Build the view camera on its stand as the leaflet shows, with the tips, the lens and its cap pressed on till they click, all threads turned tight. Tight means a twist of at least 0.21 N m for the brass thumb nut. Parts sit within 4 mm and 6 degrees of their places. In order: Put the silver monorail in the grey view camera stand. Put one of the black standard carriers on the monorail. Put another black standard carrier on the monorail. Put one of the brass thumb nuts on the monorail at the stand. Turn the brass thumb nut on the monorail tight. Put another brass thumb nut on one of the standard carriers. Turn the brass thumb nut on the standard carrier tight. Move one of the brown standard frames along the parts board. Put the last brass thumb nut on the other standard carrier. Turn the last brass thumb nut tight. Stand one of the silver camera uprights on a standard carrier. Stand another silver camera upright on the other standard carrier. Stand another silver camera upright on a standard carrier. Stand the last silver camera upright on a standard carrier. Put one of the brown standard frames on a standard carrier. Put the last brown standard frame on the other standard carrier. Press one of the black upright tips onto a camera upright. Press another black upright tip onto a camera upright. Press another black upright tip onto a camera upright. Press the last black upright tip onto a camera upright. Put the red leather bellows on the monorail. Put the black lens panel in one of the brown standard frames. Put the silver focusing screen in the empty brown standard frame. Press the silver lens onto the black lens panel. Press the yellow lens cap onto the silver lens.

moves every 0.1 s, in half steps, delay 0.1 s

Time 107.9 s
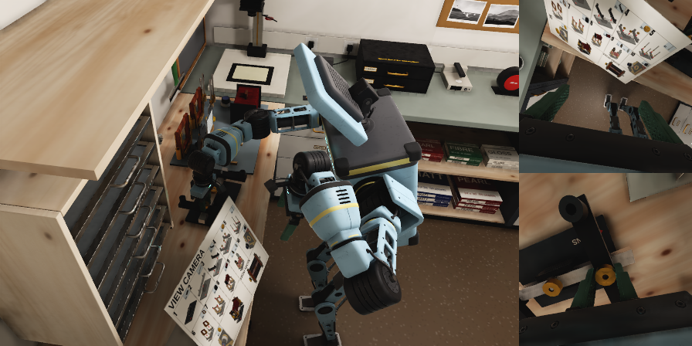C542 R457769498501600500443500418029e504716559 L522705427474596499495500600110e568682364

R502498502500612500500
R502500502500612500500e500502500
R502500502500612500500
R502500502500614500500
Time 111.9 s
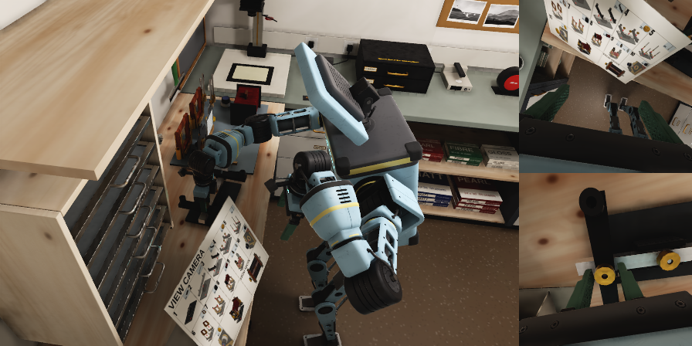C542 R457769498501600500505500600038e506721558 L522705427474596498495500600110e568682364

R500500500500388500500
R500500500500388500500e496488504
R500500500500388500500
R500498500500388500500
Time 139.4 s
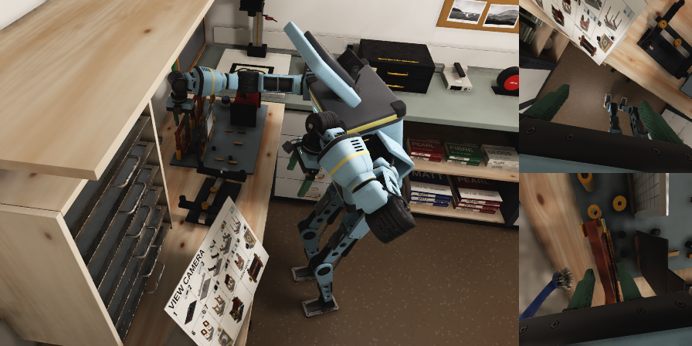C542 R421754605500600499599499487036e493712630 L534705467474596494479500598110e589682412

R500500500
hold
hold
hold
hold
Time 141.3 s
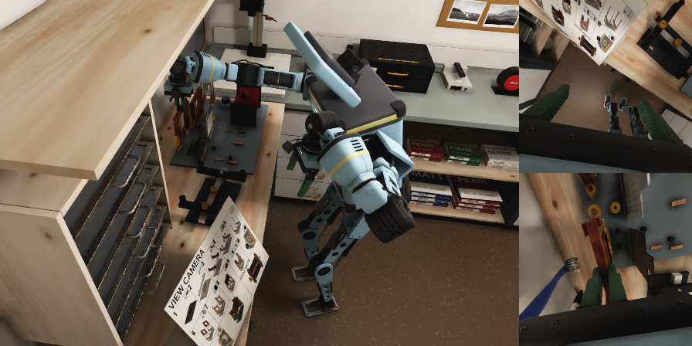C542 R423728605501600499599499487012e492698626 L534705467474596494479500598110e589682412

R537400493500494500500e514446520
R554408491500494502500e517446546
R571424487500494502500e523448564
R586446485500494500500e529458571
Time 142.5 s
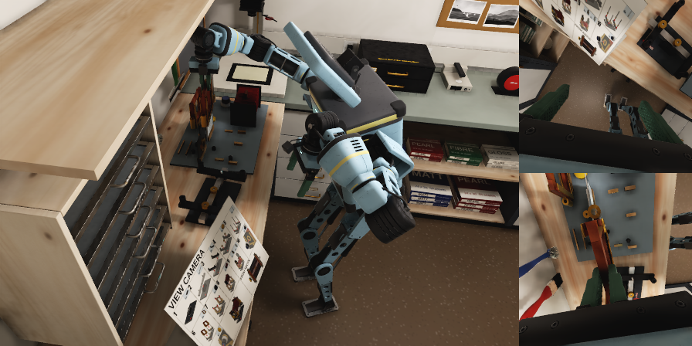C542 R451703599500600499600500495012e502680648 L534705467474596494479500598110e589682412

hold
R500500500
R500502498
hold
R500498500
hold
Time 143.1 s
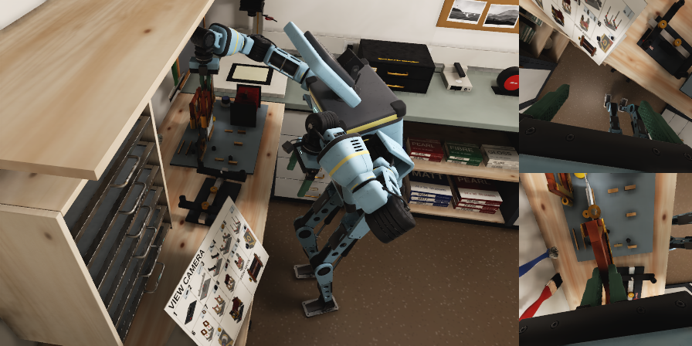C542 R451704599500600499600500495012e502680648 L534705467474596494479500598110e589682412

B500500499
B496501489
B491502472
B486504456
B484505451
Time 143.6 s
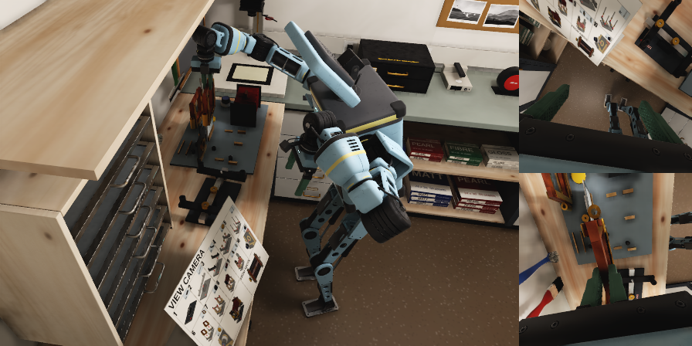C542 R455704607500600499599500490012e513680654 L531705470474597496484500599110e582682413

B486504457
B491502472
hold
hold
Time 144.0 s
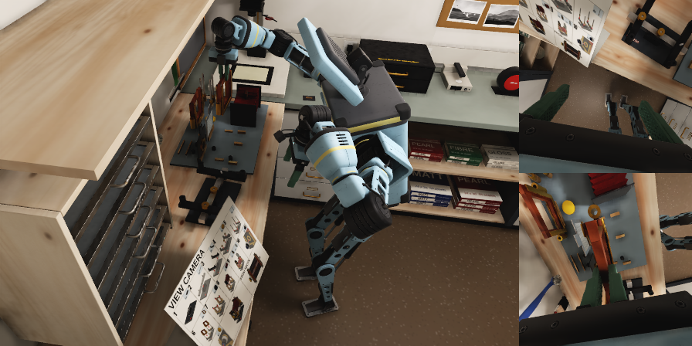C542 R468703622499600499598500479012e526680661 L529705478473596498495500600110e574682415

hold
hold
hold
hold
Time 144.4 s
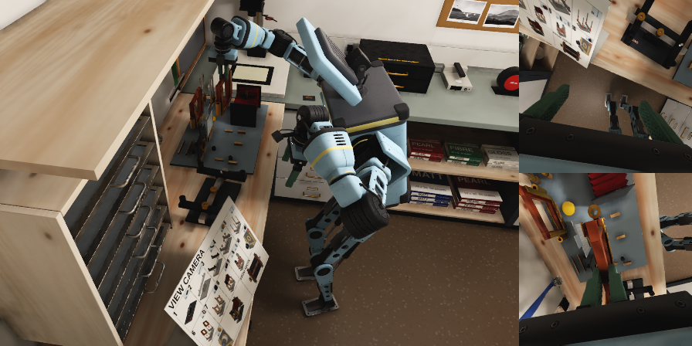C542 R467704622500600499598500479012e526680661 L528705478474596498495500600110e574682415

hold
hold
R521516494e513498517
R541534485500498500500e527490532
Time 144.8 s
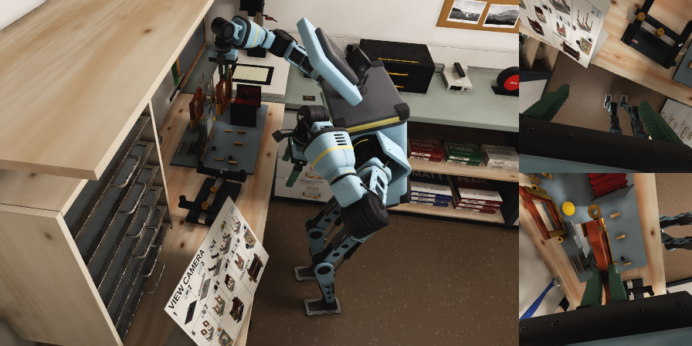C542 R467704622500600499598500479012e526680661 L528705478474596498495500600110e574682415

R558548483e535486539
R566558481500496498500e535498541
R566568479500496498500e527512536
R562570477500496500500
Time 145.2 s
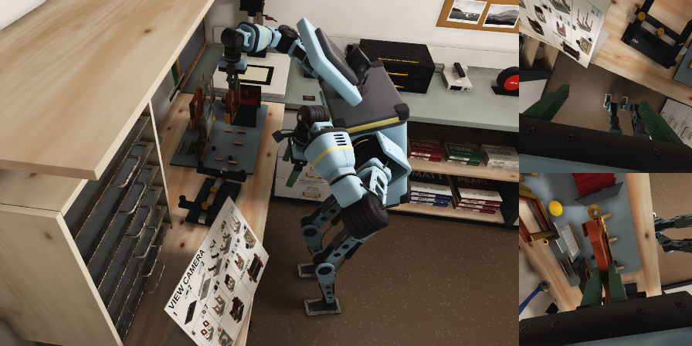C542 R480716617500600500598500482012e534680671 L528705478474596498495500600110e574682415

R558578481500496498500
R551582484500494498500
R539576487
R529570490500496500500
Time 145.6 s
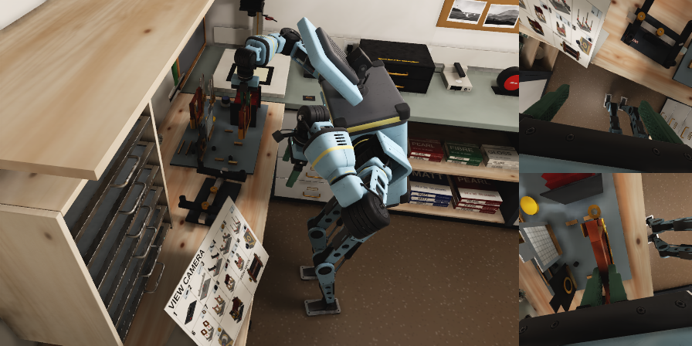C542 R492733613499600500599501485012e536687676 L528705478474596498495500600110e574682415

R517560493500496498500e500518506
R508546497
R502524498
R500506500
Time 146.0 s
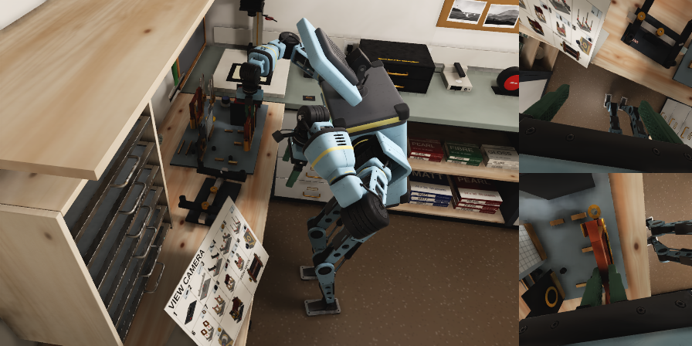C542 R495746612500600500599500487012e536690677 L528705478474596498495500600110e574682415

hold
hold
R500516500
R500532498
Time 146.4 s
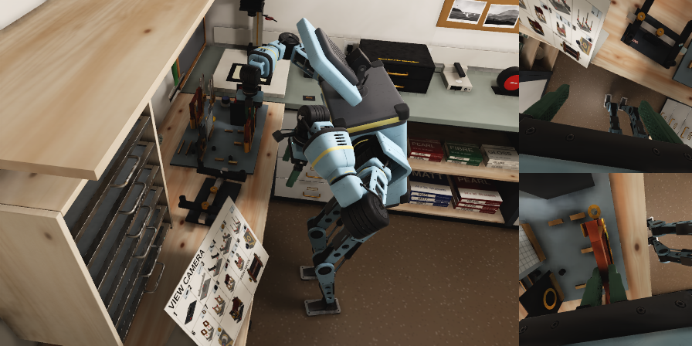C542 R495746612500600500599500487012e536690677 L528705478474596498495500600110e574682415

R500530500
R500520500
R500514500
R500510500
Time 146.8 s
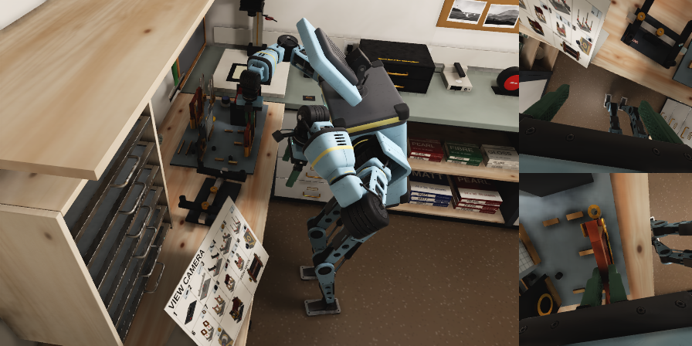C542 R495753612500600500599500487012e535694677 L528705478474596498495500600110e574682415

hold
hold
R500504500500500500533
hold
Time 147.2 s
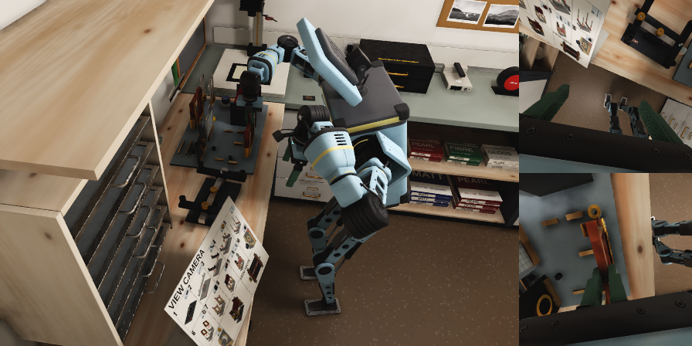C542 R495753612500600500599500487020e535694677 L528705478474596498495500600110e574682415

hold
hold
R500496500
R500482500
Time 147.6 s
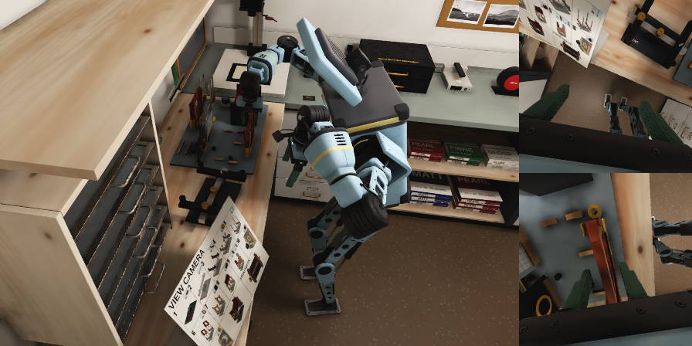C542 R495754612500600500599500487045e535694677 L528705478474596498495500600110e574682415

R500468500500498500500
R498458504500492500500
R493454509500484498500
R486456521498476498500e510480503
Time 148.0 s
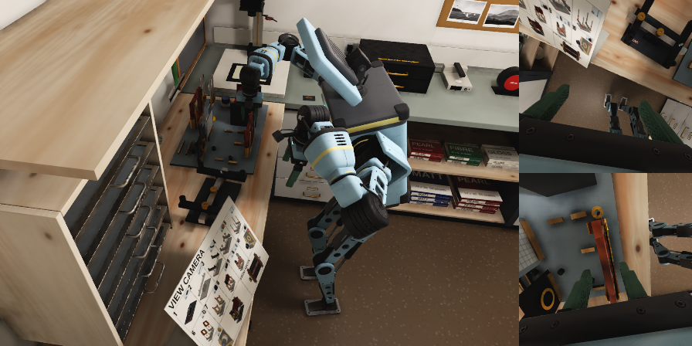C542 R494745613501600500600499493045e536691677 L528705478474596498495500600110e574682415

R477460532498470498500
R473466540498472498500
R475474540500478498500
R482482525500488500500
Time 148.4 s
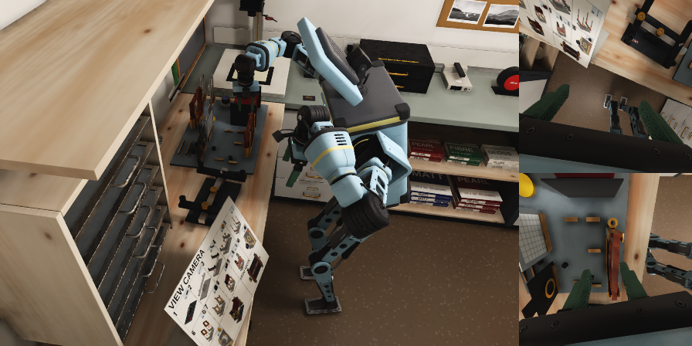C542 R489737621502600499599498513045e539689679 L528705478474596498495500600110e574682415

hold
hold
hold
B502502505
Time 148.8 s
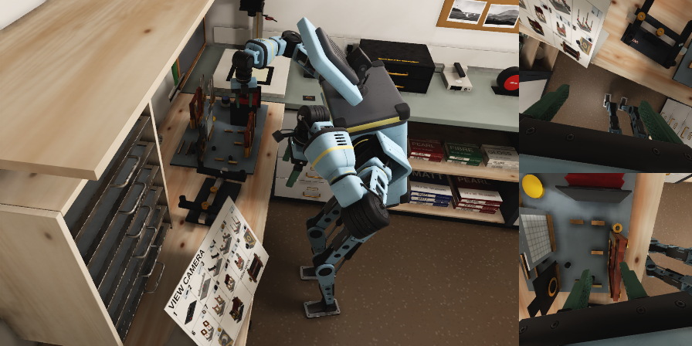C542 R488737622502600499599498515045e539689679 L528705477474596498495500600110e574682415

B507506519
B514512537
R496500496 B518516549
B518516549
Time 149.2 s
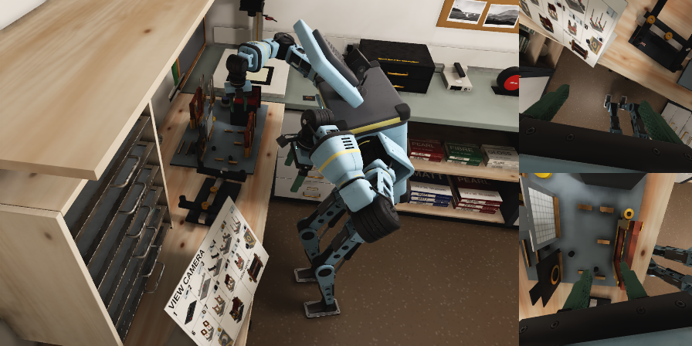C542 R480737610502600499598498522045e529689672 L531705469474596496487501599110e579682411

B514512539
B507506520
hold
hold
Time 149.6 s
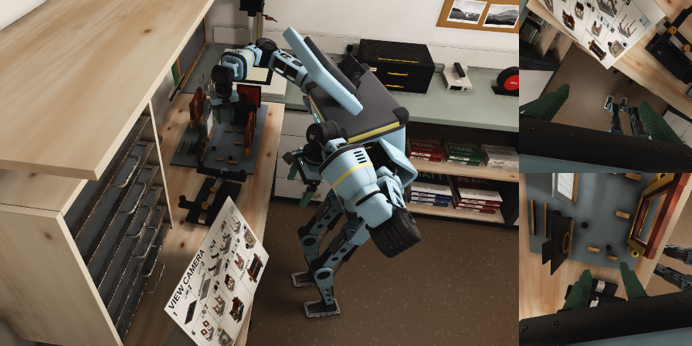C542 R470737592502600500595498531045e510689657 L534705456474596494478500598110e590682403

hold
hold
hold
hold
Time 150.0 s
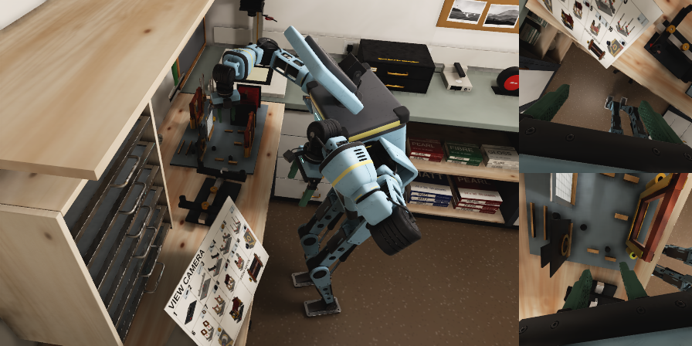C542 R471737593502600499595498531045e511689658 L534705457474596494478500598110e590682403

hold
hold
hold
R480500520500490500500
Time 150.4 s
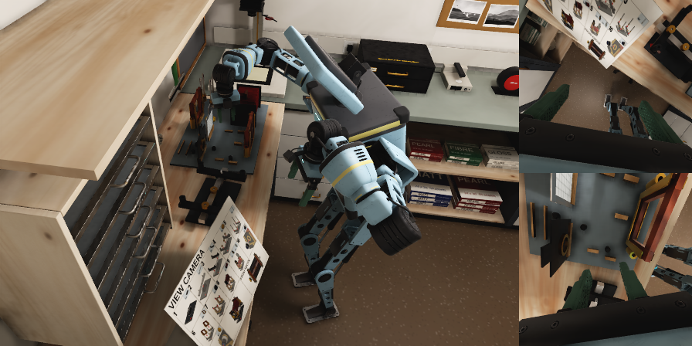C542 R471737593502600499595498531045e511689658 L534705457474596494478500598110e590682403

R458500541499478498500
R444502558499468496500
R435502568499458498500
R431502569497452497500
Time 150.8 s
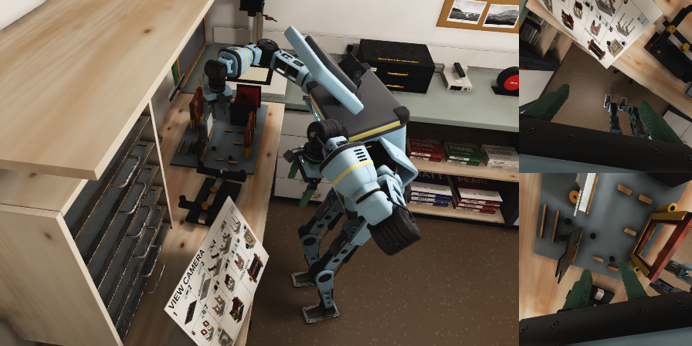C542 R461737602504600499588497548045e511691659 L534705457474596494478500598110e590682403

R428504570497448497500
R433506567497442497500e486502484
R435508566495436495500e483500477
R447510554495434495500e482504475
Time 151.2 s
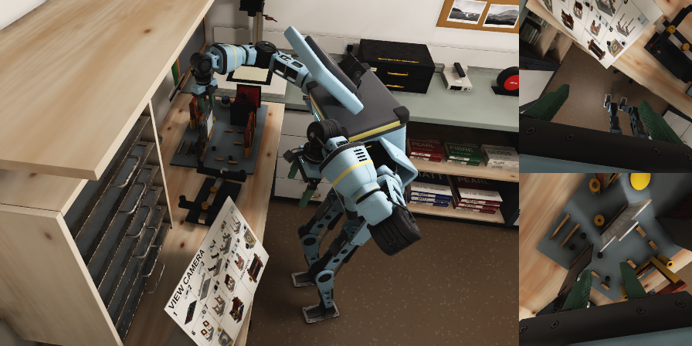C542 R447738618508600498561497579045e510692657 L534705457474596494478500598110e590682403

R458516543495436497500e480506474
R470530529495444497500
R481548518494456498500
R490578508498474499500
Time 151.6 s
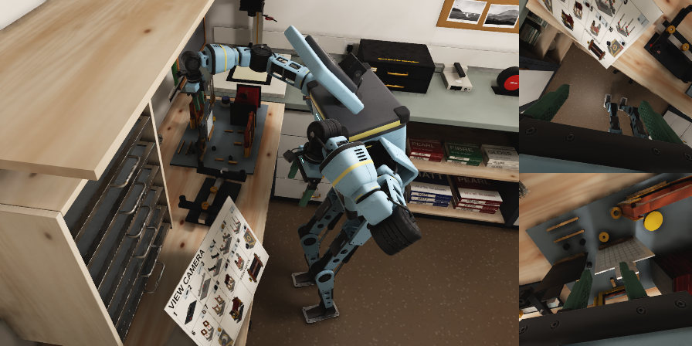C542 R438745627512599497517501599045e505696651 L534705457474596494478500598110e590682403

R495592503
R500592500
R500584500
R500568500e499522498
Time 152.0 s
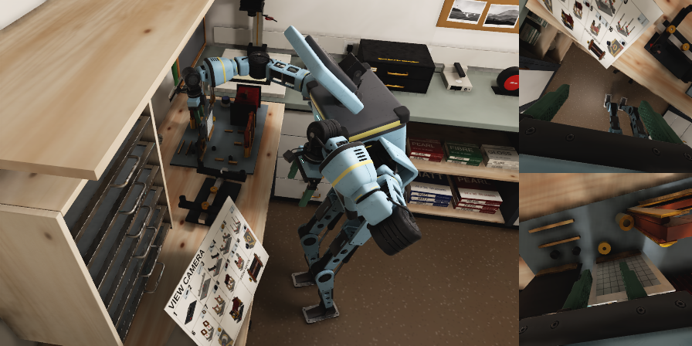C542 R438765627512599498514500599045e504704651 L534705457474596494478500598110e590682403

R500552500e499514498
R500526500
hold
R500500500
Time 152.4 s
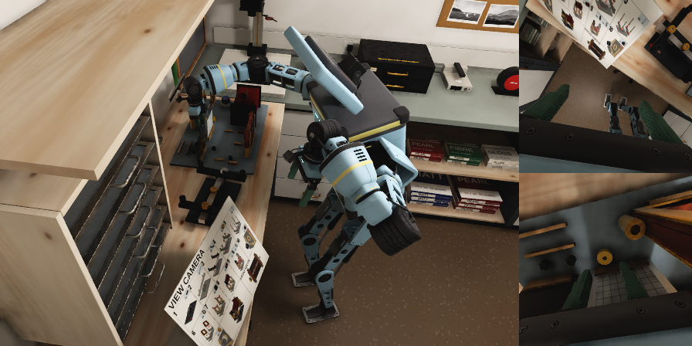C542 R437772627512599498514500599045e504706651 L534705457474596494478500598110e590682403

hold
hold
hold
R500520500
R500542500498500499500
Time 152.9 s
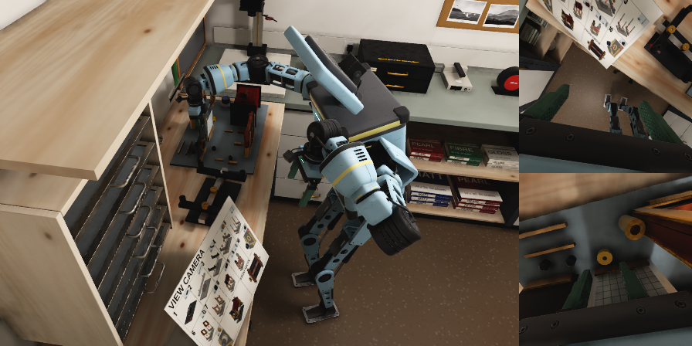C542 R437772627512599498514500599045e504707650 L534705457474596494478500598110e590682403

R500550500
R498544499
R500536500
R500528500
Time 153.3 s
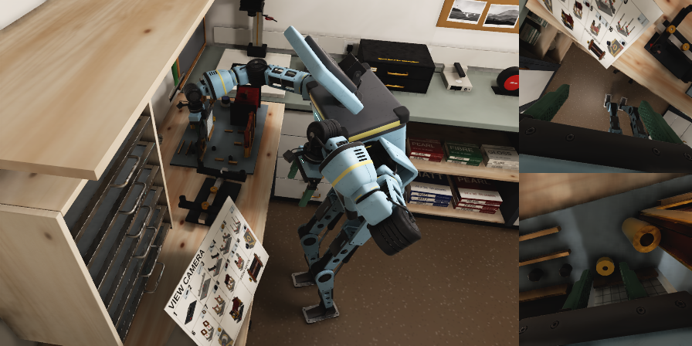C542 R437782627513599497514501599045e503712649 L534705457474596494478500598110e590682403

R499516502
hold
R500500500
hold
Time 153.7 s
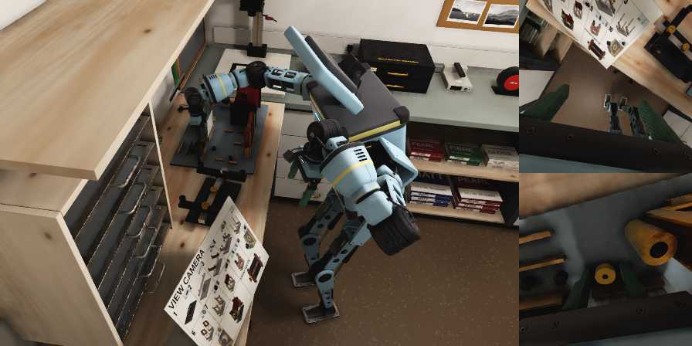C542 R437785627512599497514501599045e503713649 L534705457474596494478500598110e590682403

R500500500500500500493
hold
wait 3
R500500500500500500493
R500500500500500500493
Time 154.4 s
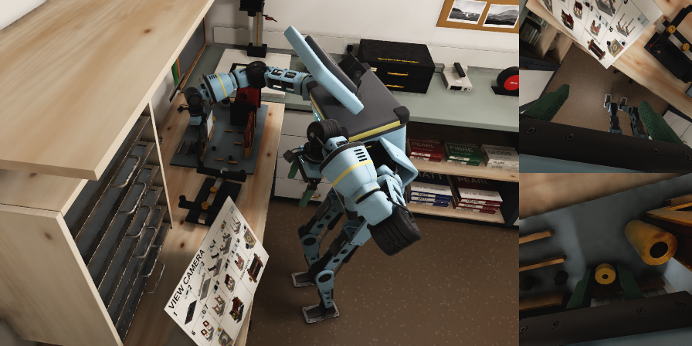C542 R437785627512599497514501599034e503713649 L534705457474596494478500598110e590682403

R500500500500500500493
R500500500500500500493
hold
R500496500500500500493
R500482500500500500504
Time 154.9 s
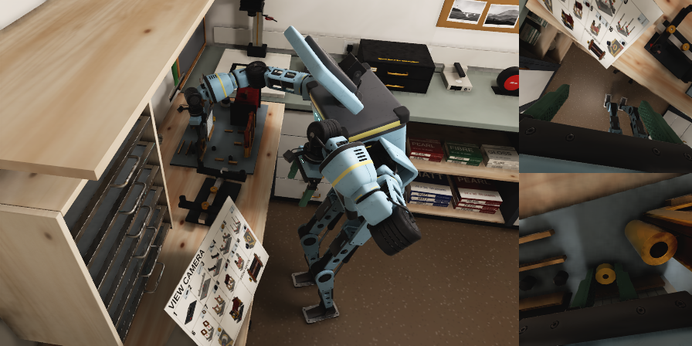C542 R437785627512599497514501599029e503713649 L534705457474596494478500598110e590682403

R500462500
R500444500
R500432500e502464507
R500416500
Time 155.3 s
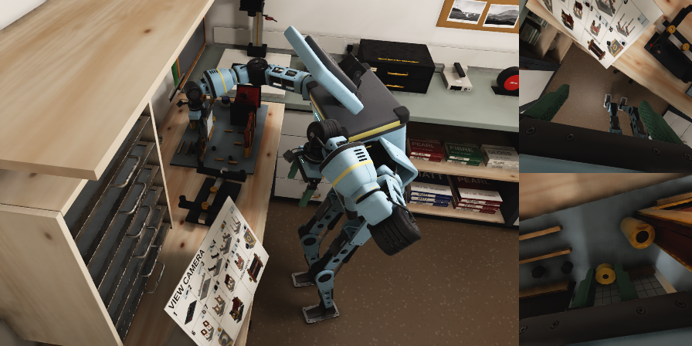C542 R437774627512599497514501599029e504707650 L534705457474596494478500598110e590682403

R500404500
R500398500
R501396498
R504400493500502500500e501456496
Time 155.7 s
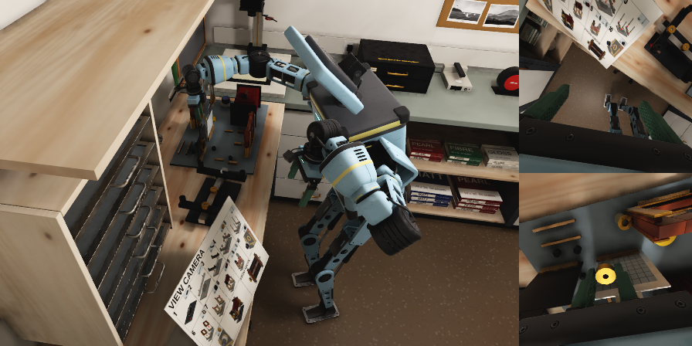C542 R438752627512599497514501599029e505699651 L534705457474596494478500598110e590682403

R507410481502506501500e502460494
R519440449502514501500e498470493
R531472419500522500500
R537486404500524500500
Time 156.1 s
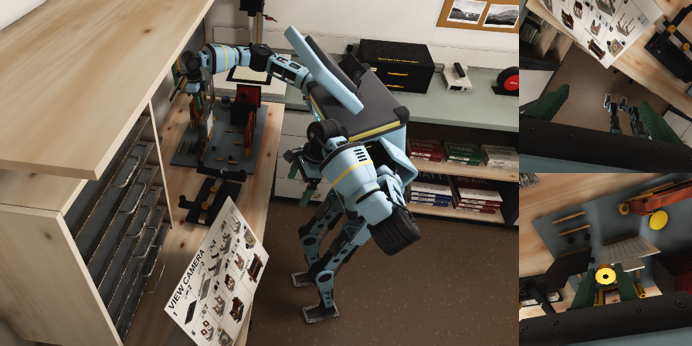C542 R442738617511599497524500597029e505692651 L534705457474596494478500598110e590682403

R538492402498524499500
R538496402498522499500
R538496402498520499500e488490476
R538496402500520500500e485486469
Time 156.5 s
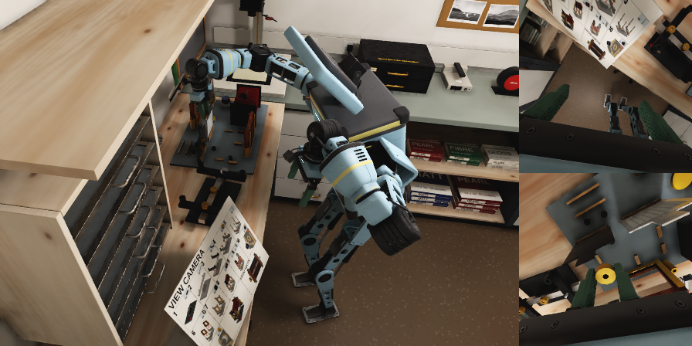C542 R450737595511599495539501592029e503691647 L534705457474596494478500598110e590682403

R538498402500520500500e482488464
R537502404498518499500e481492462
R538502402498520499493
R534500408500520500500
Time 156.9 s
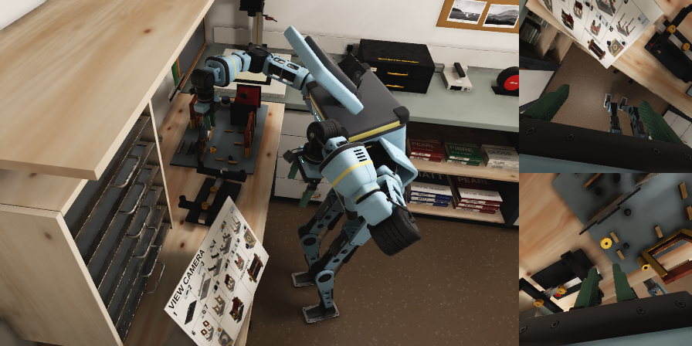C542 R457737577510599493551501586023e500690641 L534705457474596494478500598110e590682403

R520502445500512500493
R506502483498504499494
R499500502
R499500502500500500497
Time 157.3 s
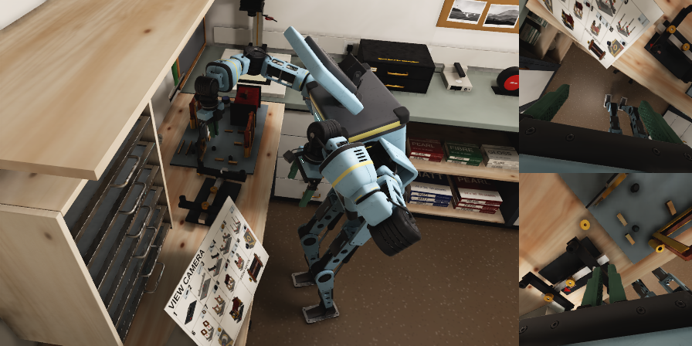C542 R461737566509599492557501582010e497689635 L534705457474596494478500598110e590682403

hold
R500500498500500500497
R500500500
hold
